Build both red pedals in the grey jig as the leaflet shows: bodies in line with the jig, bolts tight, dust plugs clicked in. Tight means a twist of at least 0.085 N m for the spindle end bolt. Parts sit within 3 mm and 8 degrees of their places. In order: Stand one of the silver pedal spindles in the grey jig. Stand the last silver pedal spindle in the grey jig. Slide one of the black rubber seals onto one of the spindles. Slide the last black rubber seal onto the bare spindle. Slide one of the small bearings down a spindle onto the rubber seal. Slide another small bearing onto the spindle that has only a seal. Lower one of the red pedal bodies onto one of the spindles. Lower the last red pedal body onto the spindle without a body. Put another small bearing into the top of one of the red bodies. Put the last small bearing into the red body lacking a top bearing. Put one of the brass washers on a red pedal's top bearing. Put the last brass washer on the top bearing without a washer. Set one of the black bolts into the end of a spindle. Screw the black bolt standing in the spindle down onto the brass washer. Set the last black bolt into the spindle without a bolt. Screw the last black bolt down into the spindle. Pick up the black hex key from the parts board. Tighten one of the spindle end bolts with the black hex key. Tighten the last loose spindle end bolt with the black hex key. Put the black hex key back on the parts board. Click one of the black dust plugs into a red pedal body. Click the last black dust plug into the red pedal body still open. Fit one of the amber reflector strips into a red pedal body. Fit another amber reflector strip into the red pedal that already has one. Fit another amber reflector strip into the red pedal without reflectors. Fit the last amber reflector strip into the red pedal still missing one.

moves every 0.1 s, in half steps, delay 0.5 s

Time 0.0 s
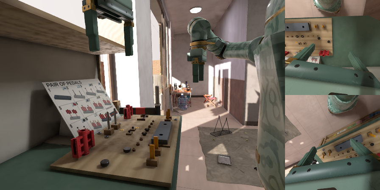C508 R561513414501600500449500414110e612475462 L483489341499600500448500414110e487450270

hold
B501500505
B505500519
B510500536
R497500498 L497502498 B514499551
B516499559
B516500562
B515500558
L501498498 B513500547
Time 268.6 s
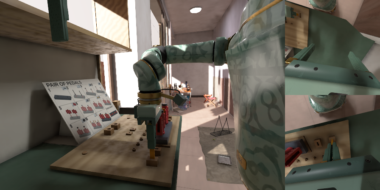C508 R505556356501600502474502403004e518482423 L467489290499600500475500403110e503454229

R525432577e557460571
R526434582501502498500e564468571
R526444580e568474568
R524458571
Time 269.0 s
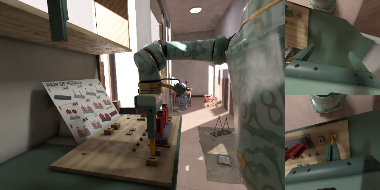C508 R505547358500600502474502403004e520476426 L467489290499600500475500403110e503454229

R518478554501500498500
R510500530
R504512512
hold
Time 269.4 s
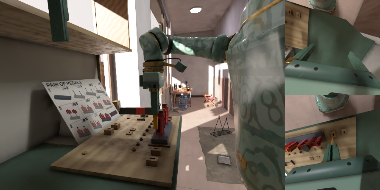C508 R510533374500600501473501404004e532467441 L467489290499600500475500403110e503454229

hold
hold
R500506500
R499514502498500499500
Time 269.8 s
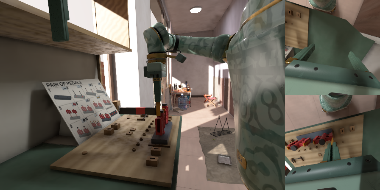C508 R514528385501600501473501404004e542466450 L467489290499600500476500403110e503454229

R499516502
R500512500
R503506499
hold
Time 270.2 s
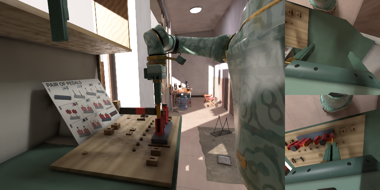C508 R514529385501600501473501404004e542466450 L467489290499600500476500403110e503454229

hold
hold
R500512500500500500507
R500528500
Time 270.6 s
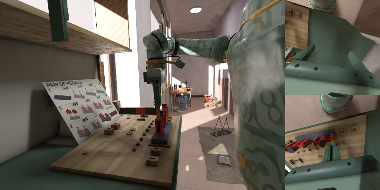C508 R514532385502600500473501404004e541468450 L467489290499600500475500403110e503454229

R501540498
R503544499
R503536499
R502522501
hold
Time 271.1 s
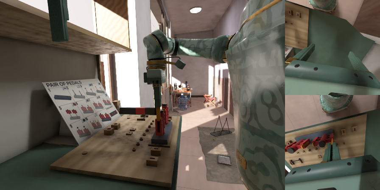C508 R514533386502600500473501404004e541469450 L467489290499600500475500403110e503454229

R500502500
hold
hold
R503500499500500500514
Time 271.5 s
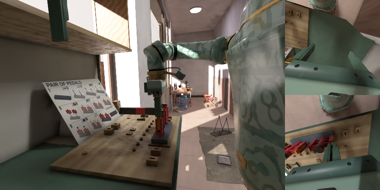C508 R514542385502600500473501404004e540475450 L467489290499600500475500403110e503454229

hold
hold
hold
R500496500
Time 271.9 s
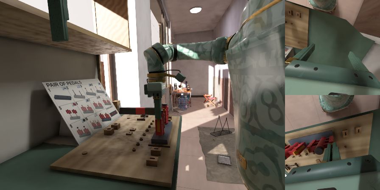C508 R514543385502600500473501404004e540476450 L467489290499600500476500403110e503454229

R499474502
R497452505
R490448520
R477454537
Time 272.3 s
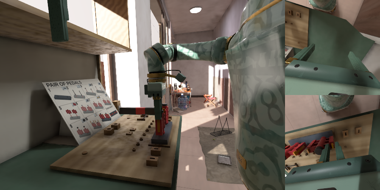C508 R514543385502600500473501404018e540476450 L467489290499600500475500403110e503454229

R466458554
R461460563
R461462563502502501500
R464466558
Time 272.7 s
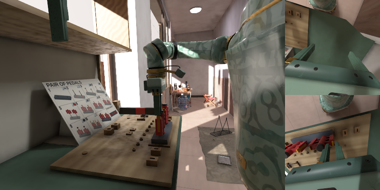C508 R513538386502600500473501404018e541472451 L467489290499600500475500403110e503454229

R475474543
R486482527
hold
R499496502
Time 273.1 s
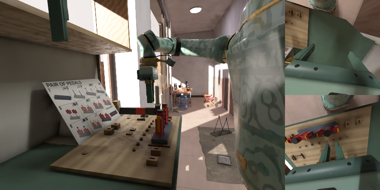C508 R507529396502600500473500404018e547469455 L467489290499600500475500403110e503454229

hold
R502500501
hold
hold
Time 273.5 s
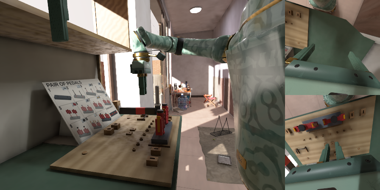C508 R501523406502600500472500404018e551467456 L467489290499600500475500403110e503454229

hold
hold
hold
hold
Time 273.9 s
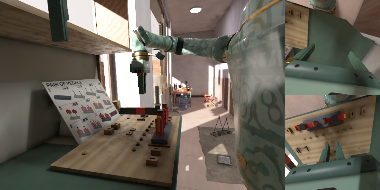C508 R501523406502600500472501404018e551467456 L467489290499600500476500403110e503454229

hold
hold
hold
hold
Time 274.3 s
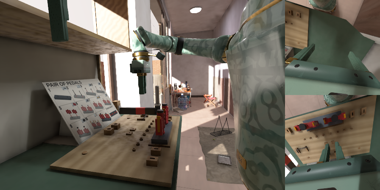C508 R501523406502600500472501404018e551467456 L467489290499600500475500403110e503454229

hold
hold
hold
hold
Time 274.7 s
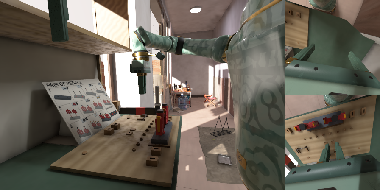C508 R501523406502600500472501404018e551467456 L467489290499600500475500403110e503454229

done
